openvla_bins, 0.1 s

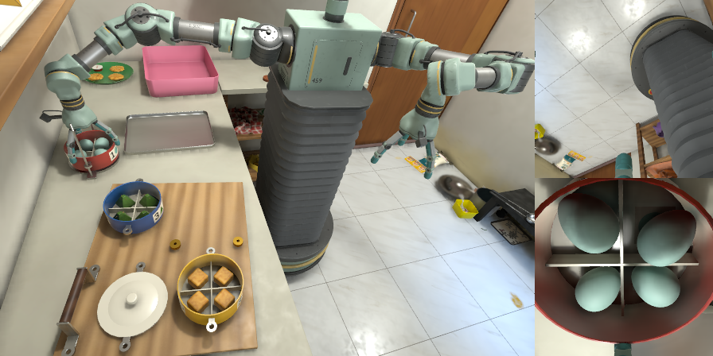R -597 -113 999, -9 71 70, 24 -67 71, 142, tips 0 -83 145, 70 37 147, -71 39 146. L 378 -57 835, -10 72 69, -98 6 -21, 142, tips 0 82 147, 71 -41 147, -71 -41 147. Base. Camera 732, 10 -72 -69

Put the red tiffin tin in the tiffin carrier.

128 128 128 128 128 128 235 129 127 128 128 128 128 127 128 128 128 128 128 128 128 128 255 128 128 128 128 128 128 128 128 128 128 128 128
